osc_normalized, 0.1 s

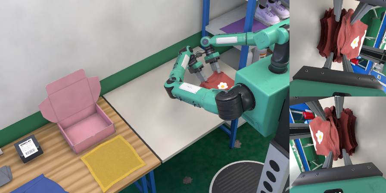R 584 -123 877, -67 9 -74, 74 7 -67, 30. L 573 -7 875, -65 -20 -73, -73 -7 68, 30. Base. Camera -656 995 2243, 66 -31 -69, -50 -86 -9

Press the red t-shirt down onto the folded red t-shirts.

[0.026, 0.003, 0.005, 0.000, 0.000, 0.000, 0.45, 0.025, 0.001, -0.001, 0.000, 0.000, 0.000, 0.45, 0.000, 0.000, 0.000]
